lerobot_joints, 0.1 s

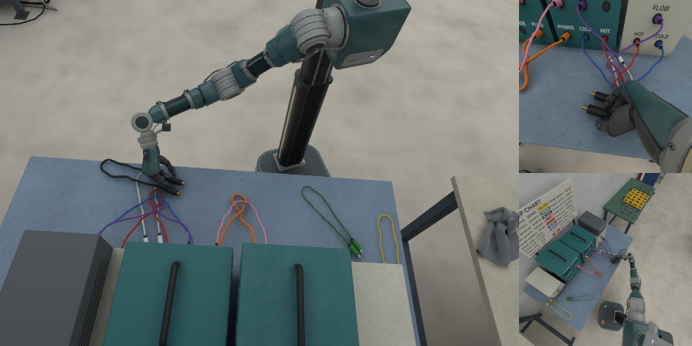R joints -21 38 75 53 78 -81 -42, 177 -661 20, 29 45 -84, 85 -53 1, 15, tips 15 25 125, 15 68 125, 6 43 74, -10 40 66, -22 39 60. Torso joints 785. Base. Camera 788 -620 1108, -44 22 -87, 31 95 8
{"j1.pos": -20.8, "j2.pos": 37.6, "j3.pos": 74.6, "j4.pos": 52.8, "j5.pos": 78.1, "j6.pos": -80.8, "j7.pos": -42.4, "grip.pos": 16, "thumb_x.pos": 15.1, "thumb_y.pos": 25.4, "thumb_z.pos": 124.5, "index_x.pos": 15.0, "index_y.pos": 68.0, "index_z.pos": 125.4, "middle_x.pos": 6.1, "middle_y.pos": 43.4, "middle_z.pos": 74.0, "ring_x.pos": -9.9, "ring_y.pos": 40.2, "ring_z.pos": 66.1, "little_x.pos": -21.5, "little_y.pos": 39.1, "little_z.pos": 59.9, "t1.pos": 784.9, "forward.pos": 0.0, "left.pos": 0.0, "turn_left.pos": 0.0}

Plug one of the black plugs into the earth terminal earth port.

{"j1.pos": -20.8, "j2.pos": 37.6, "j3.pos": 74.6, "j4.pos": 52.8, "j5.pos": 78.2, "j6.pos": -80.8, "j7.pos": -42.4, "grip.pos": 7, "thumb_x.pos": 15.1, "thumb_y.pos": 31.2, "thumb_z.pos": 124.5, "index_x.pos": 15.0, "index_y.pos": 63.1, "index_z.pos": 125.4, "middle_x.pos": 6.2, "middle_y.pos": 43.4, "middle_z.pos": 73.6, "ring_x.pos": -9.8, "ring_y.pos": 40.4, "ring_z.pos": 65.4, "little_x.pos": -21.1, "little_y.pos": 39.3, "little_z.pos": 59.7, "t1.pos": 784.9, "forward.pos": 0.0, "left.pos": 0.0, "turn_left.pos": 0.0}
